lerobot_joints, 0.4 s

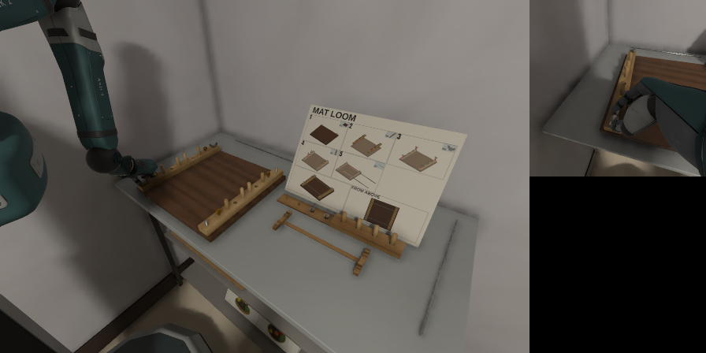R joints -44 69 127 -61 57, 339 320 61, -12 58 -80, 99 3 -13, 4, tips 7 34 123, 18 62 125, 6 44 65. Torso joints 797. Base. Camera 194 -486 526, 55 61 -57, 73 -69 -4
{"j1.pos": -44.0, "j2.pos": 69.2, "j3.pos": 127.4, "j4.pos": -60.5, "j5.pos": 56.8, "grip.pos": 4, "thumb_x.pos": 6.6, "thumb_y.pos": 34.0, "thumb_z.pos": 122.7, "index_x.pos": 17.9, "index_y.pos": 61.6, "index_z.pos": 125.5, "middle_x.pos": 6.5, "middle_y.pos": 43.9, "middle_z.pos": 65.4, "t1.pos": 796.7, "forward.pos": 0.0, "left.pos": 0.0, "turn_left.pos": 0.0}

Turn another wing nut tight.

{"j1.pos": -43.7, "j2.pos": 65.2, "j3.pos": 126.7, "j4.pos": -49.5, "j5.pos": 46.2, "grip.pos": 3, "thumb_x.pos": 15.6, "thumb_y.pos": 34.5, "thumb_z.pos": 123.8, "index_x.pos": 15.8, "index_y.pos": 59.8, "index_z.pos": 124.7, "middle_x.pos": 6.5, "middle_y.pos": 43.9, "middle_z.pos": 68.6, "t1.pos": 796.4, "forward.pos": 0.0, "left.pos": 0.0, "turn_left.pos": 0.0}
